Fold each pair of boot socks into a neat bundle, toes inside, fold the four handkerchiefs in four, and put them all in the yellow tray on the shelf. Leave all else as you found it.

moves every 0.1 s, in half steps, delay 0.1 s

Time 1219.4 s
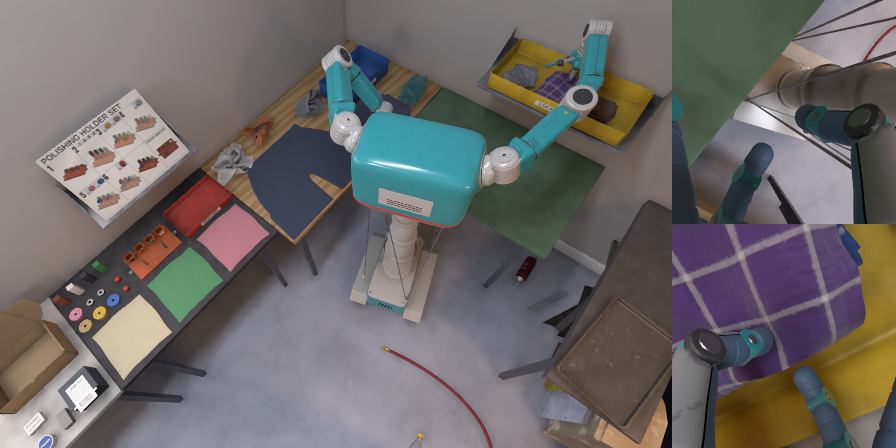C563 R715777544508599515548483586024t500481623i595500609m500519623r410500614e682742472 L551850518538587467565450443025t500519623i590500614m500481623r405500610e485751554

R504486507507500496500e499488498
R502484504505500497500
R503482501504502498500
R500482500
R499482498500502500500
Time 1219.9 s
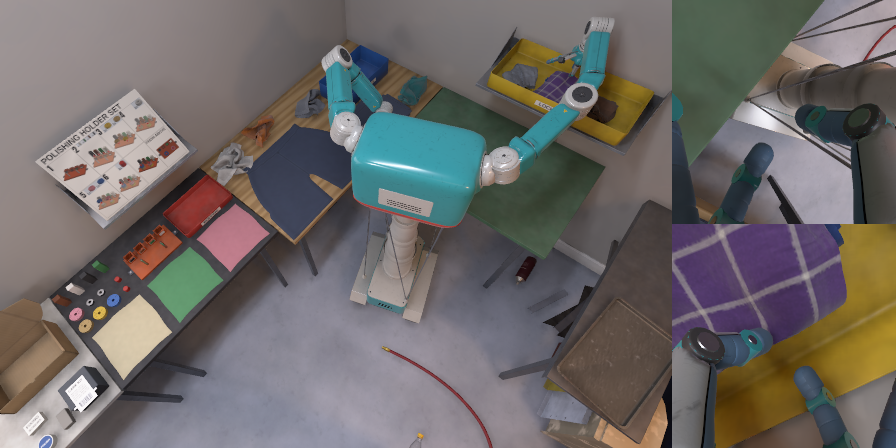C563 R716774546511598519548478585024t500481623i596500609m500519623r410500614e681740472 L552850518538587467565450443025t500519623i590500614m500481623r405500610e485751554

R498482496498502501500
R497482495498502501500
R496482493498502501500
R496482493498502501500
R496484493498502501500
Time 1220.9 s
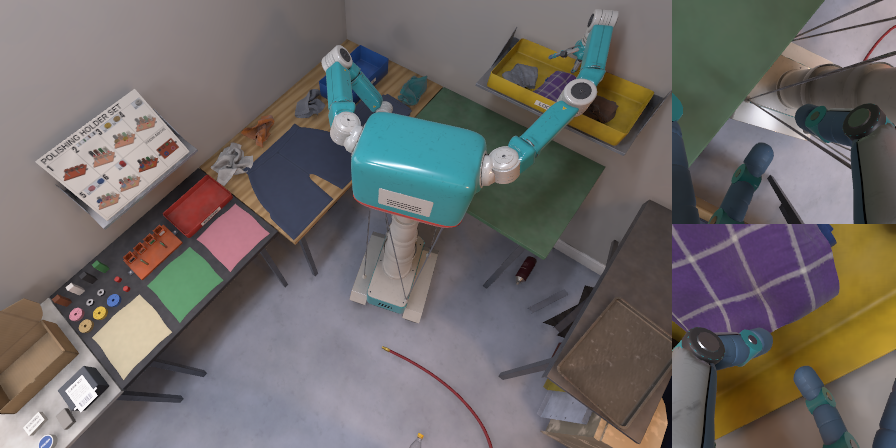C563 R715768545510598516551481584024t500481623i596500609m500519623r410500614e679737473 L552850518538587467565450443025t500519623i590500614m500481623r405500610e485751554

hold
R499496498
hold
hold
R496494496t500496500m500504500
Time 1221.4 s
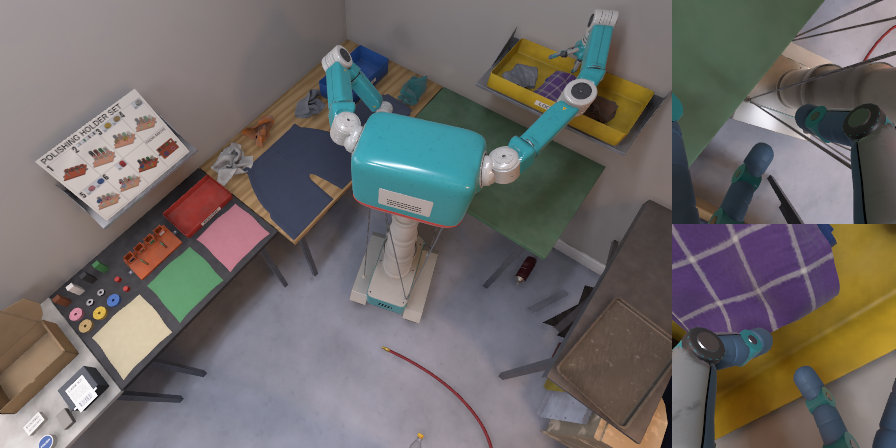C563 R715768545510598516551481584024t500481623i596500609m500519623r410500614e679737473 L552850518538587467565450443025t500519623i590500614m500481623r405500610e485751554

R494490492500502500500t500488500m500513500
R489482488498504501500t500480500m500520500
R483476484498504501500t500482500m500519500
R473472478498504501500
R469468473498506501500
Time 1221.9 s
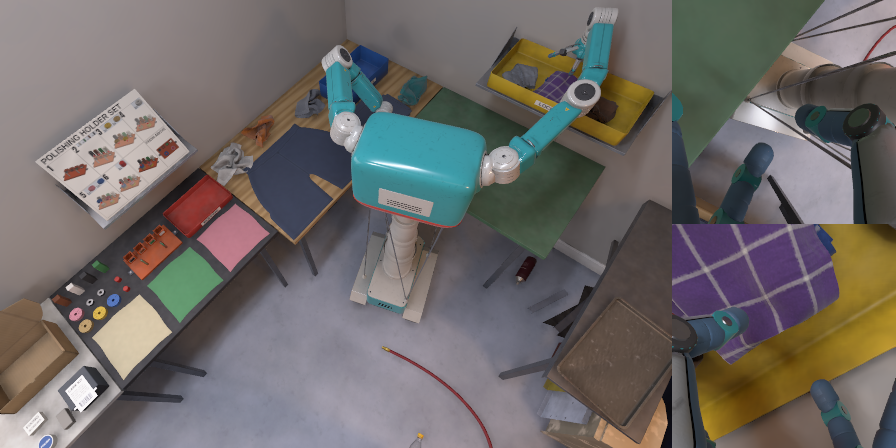C563 R712765542510598515553482583063t500461623i596500609m500538624r410500614e681735471 L552850518538587467565450443025t500519623i590500614m500481623r405500610e485751554

R467470470497508504500
R466472468497508504500
R465478466498508501500
R463482467498506501500
R462484465499506503500
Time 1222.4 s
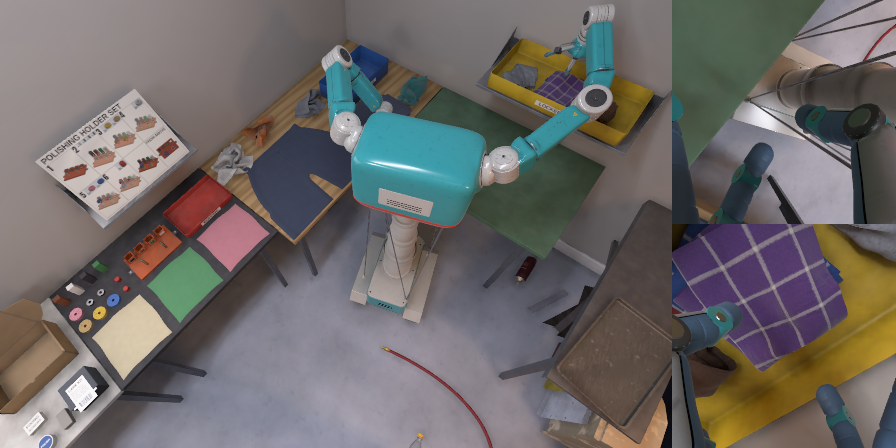C563 R704758535510599513558484580070t500458623i596500609m500541623r410500614e685732462 L552850518538587467565450443025t500519623i590500614m500481623r405500610e485751554

R461484463499508503500
R461486463498508501500e511490463
R462488465500508500500
R467492470500506500500
R474494475498504501500
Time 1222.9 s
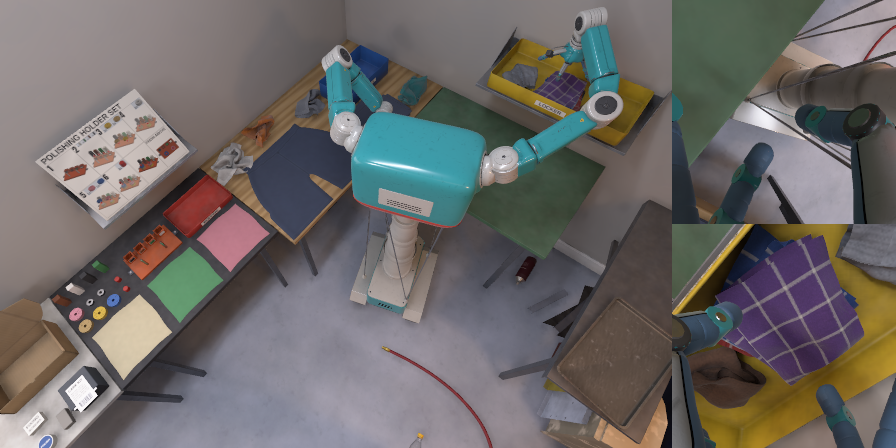C563 R693755526510599512564485575070t500458623i596500609m500541623r410500614e688730453 L551850518538587467565450443025t500519623i590500614m500481623r405500610e485751554

R482496482
R487496488501502502500
hold
hold
R499498498
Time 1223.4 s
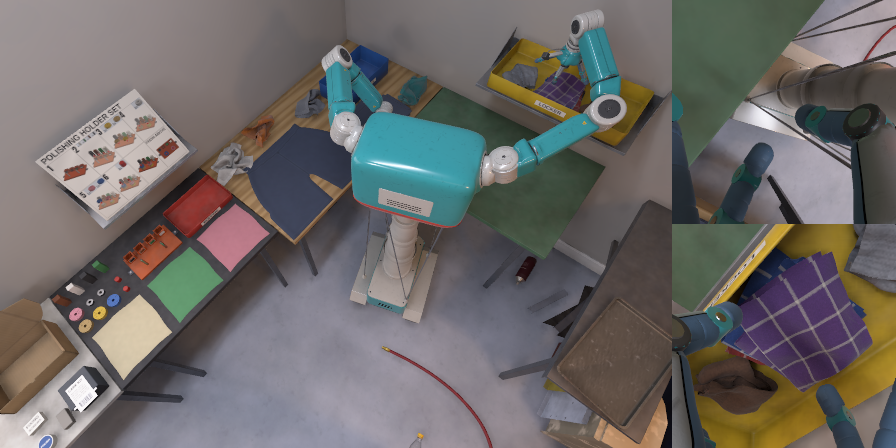C563 R690755522509599511565485574070t500458623i596500609m500541623r410500614e689730450 L552850518538587467565450443025t500519623i590500614m500481623r405500610e485751554

hold
Rr495500496
Rt500510503i490500508m500497502r502500501
Rt500528503i466500520m500490505r526500514
Rt500545497i442500522m500481507r554500520
Rt500553485i436500514m500480505r564500514
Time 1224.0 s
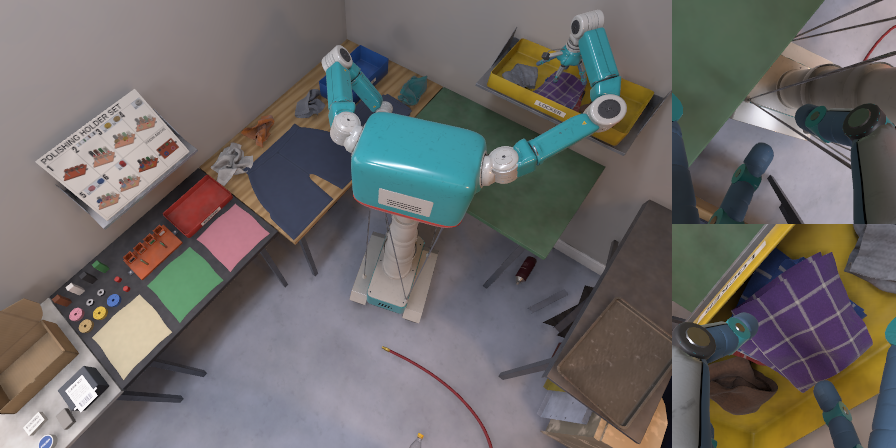C563 R689755522509599511565486574047t500476627i578500622m500537627r422500621e689730450 L552850518538587467565450443025t500519623i590500614m500481623r405500610e485751554

Rt500539484i455500505m500485502r547500506
Ri476500500m500492500
Rt500505497i490500499m500497500r513500498
Rt500500499i490500496m500492497r510500496
Rt500492505i490500487m500489487r509500487
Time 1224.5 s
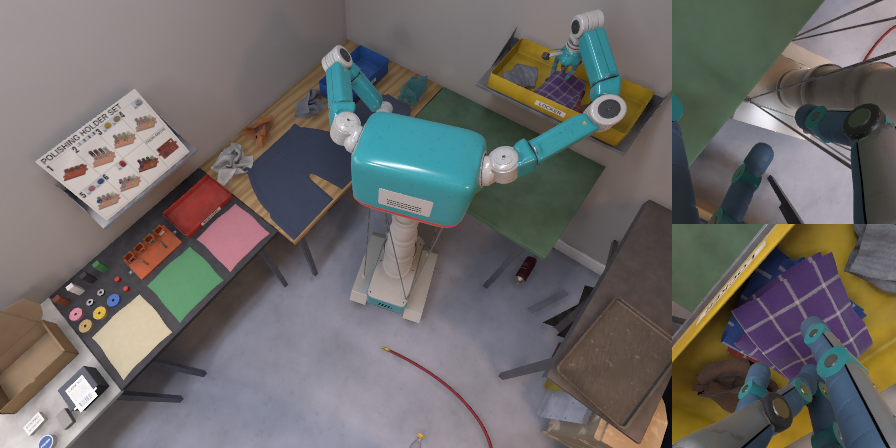C563 R689755522509599511565486574000t500519614i524500632m500525632r477500632e689730450 L552850518538587467565450443025t500519623i590500614m500481623r405500610e485751554

Rt500486508i494500472m500492471r503500472
Rt500484508i504500466m500499464r498500466
Rt500487506i508500474m500496468r493500476
Rt500494502m500500484
Rt500497501m500504497r496500497
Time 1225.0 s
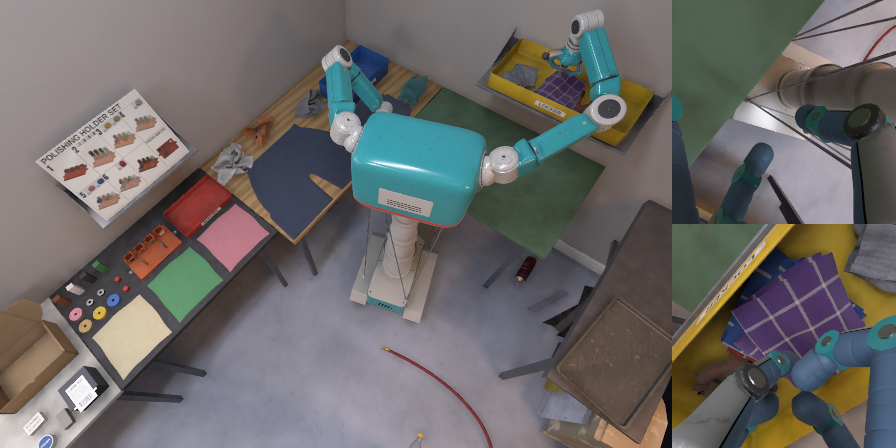C563 R689755522509599511565486574000t500503623i517500594m500516594r484500595e689730450 L552850518538587467565450443025t500519623i590500614m500481623r405500610e485751554

Ri502500498m500503498r497500497
Rr498500497
R504498498t500499500
R509500500
R516504501
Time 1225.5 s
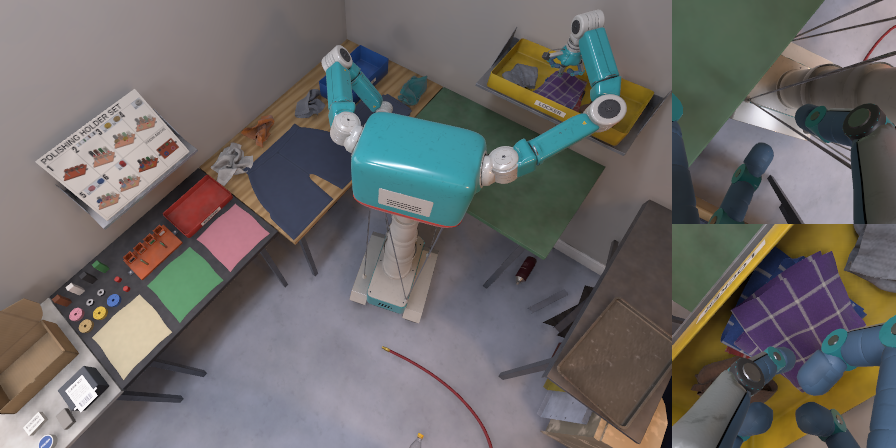C563 R690755522509599511565486574006t500500623i519500591m500519591r481500591e689730450 L551850518538587467565450443025t500519623i590500614m500481623r405500610e485751554

R523508502498500501500
R532512502
R538516503
R540518504
R539520503498500501500
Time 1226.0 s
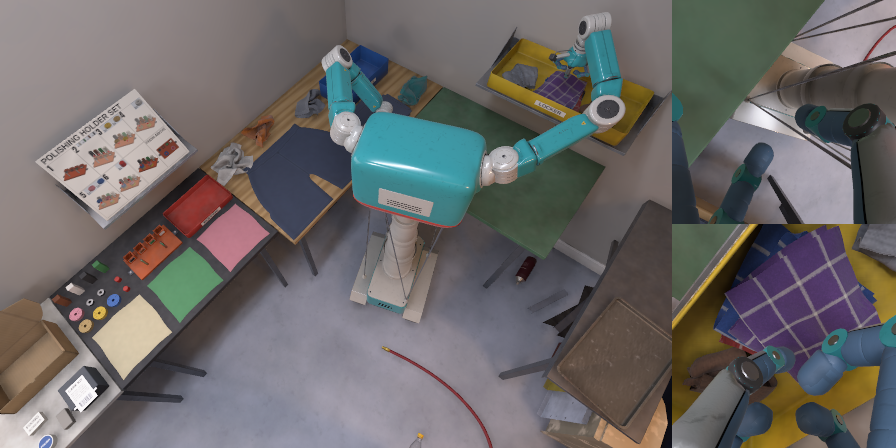C563 R698759524509599510566487574006t500500623i519500591m500520591r481500591e690732451 L552850518538587467565450443025t500519623i590500614m500481623r405500610e485751554

R538522503
R536522504
R535526503
R532526502500498500500
R530528501498498501500
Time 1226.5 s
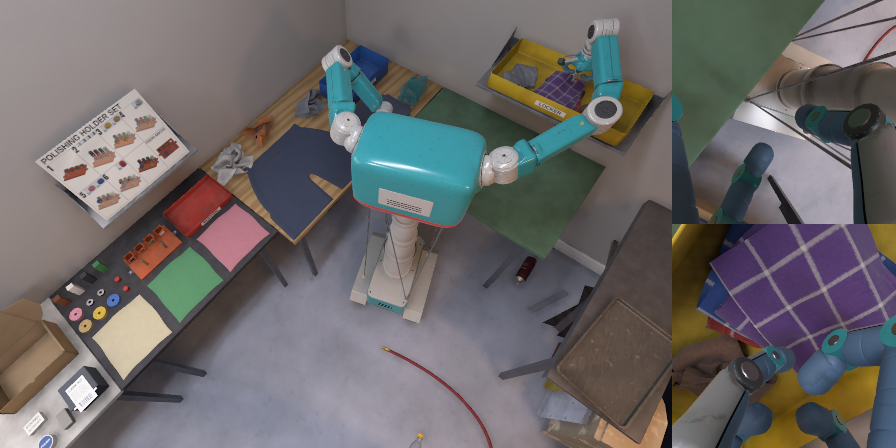C563 R708766525508599509565488575006t500500623i519500591m500520591r481500591e691735452 L552850518538587467565450443025t500519623i590500614m500481623r405500610e485751554

R528530502
R526532503
R525532501498500501500
R521528501
R513524500
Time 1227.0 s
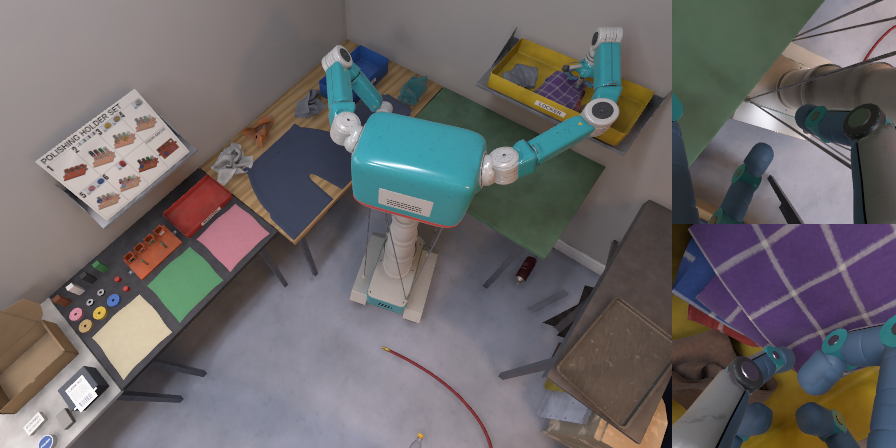C563 R716775526507599508565490575006t500500623i519500591m500520591r481500591e691739454 L552850518538587467565450443025t500519623i590500614m500481623r405500610e485751554

R509516500
R505508497
hold
R499498498
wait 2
R499498498
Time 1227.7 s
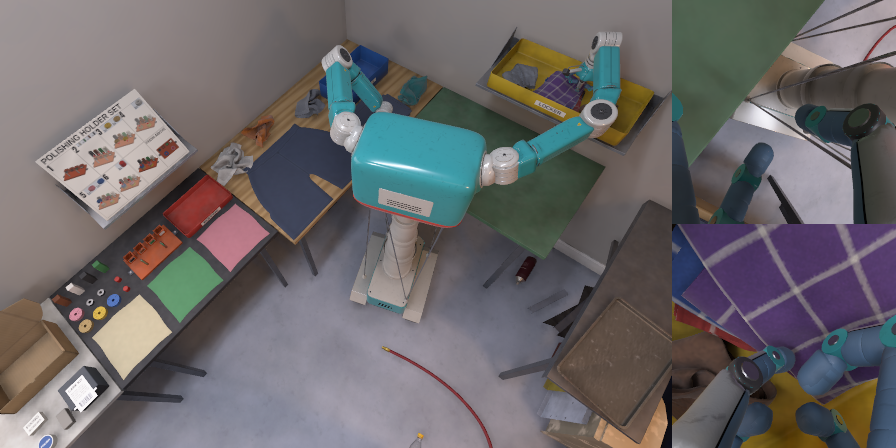C563 R717779526507599508565490575006t500500623i519500591m500520591r481500591e691741455 L552850518538587467565450443025t500519623i590500614m500481623r405500610e485751554

R499502498e499494498
R499508498
R497512499
R497514499
R499514498
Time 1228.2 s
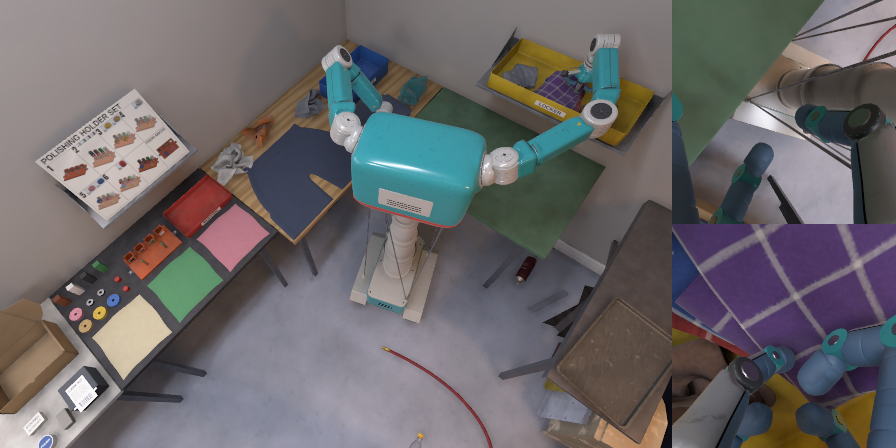C563 R717781526507599508565490575006t500500623i519500591m500520591r481500591e691741454 L551850518538587467565450443025t500519623i590500614m500481623r405500610e485751554

R499510498
R497504499
hold
R499498498
hold
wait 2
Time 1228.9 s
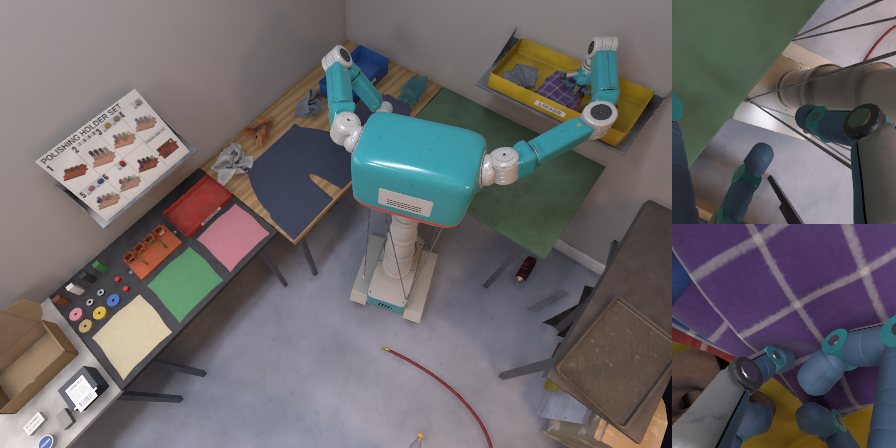C563 R717783526507599508565490575006t500500623i519500591m500520591r481500591e692742454 L552850518538587467565450443025t500519623i590500614m500481623r405500610e485751554

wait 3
R502496499
R504496503
R506498504
R506498504501502502500
R508496503
R508496503
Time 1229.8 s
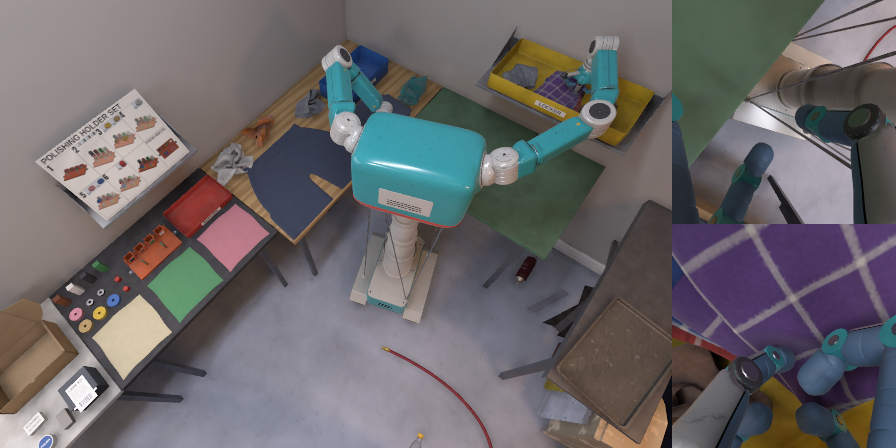C563 R718783527507599508566490575006t500500623i519500591m500520591r481500591e691743456 L552850518538587467565450443025t500519623i590500614m500481623r405500610e485751554

R506496504
R504498503
hold
R501496497
R501496497
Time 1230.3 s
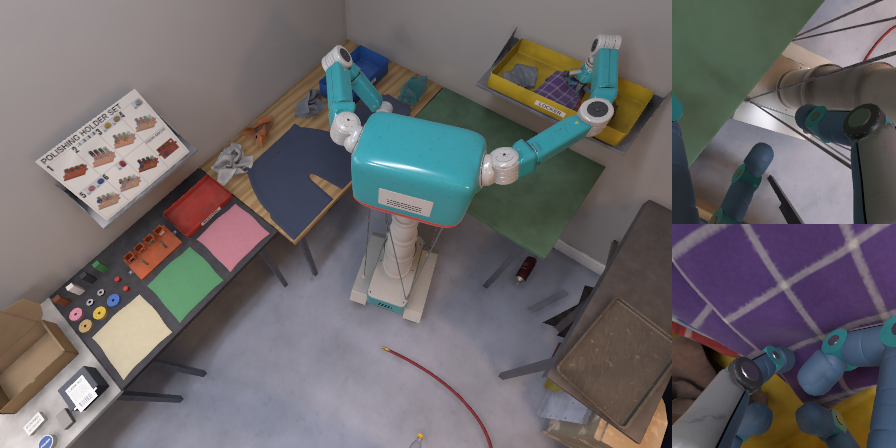C563 R720783529506600508566490575006t500500623i519500591m500520591r481500591e691743458 L552850518538587467565450443025t500519623i590500614m500481623r405500610e485751554

hold
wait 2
R499498498
R499500498
R497502499502500499500
R497504499
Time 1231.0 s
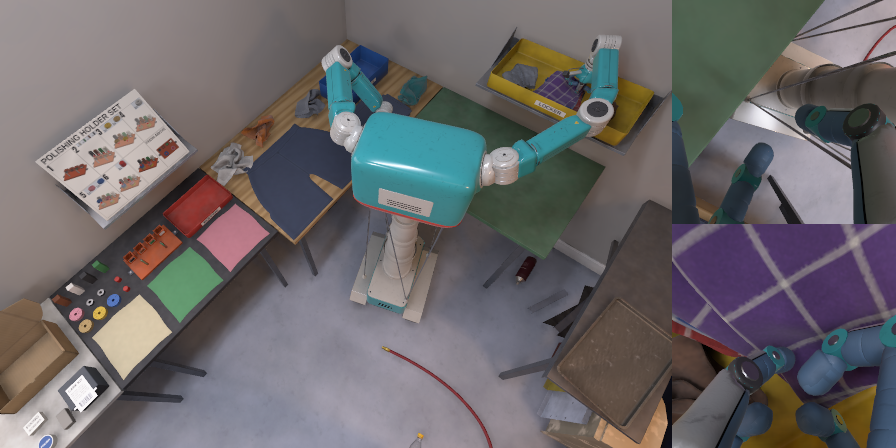C563 R720784529506599508566490575006t500500623i519500591m500520591r481500591e691743458 L552850518538587467565450443025t500519623i590500614m500481623r405500610e485751554

R499504498499498498500
R502504499499498498500
R503502501
R504500503
R506498504
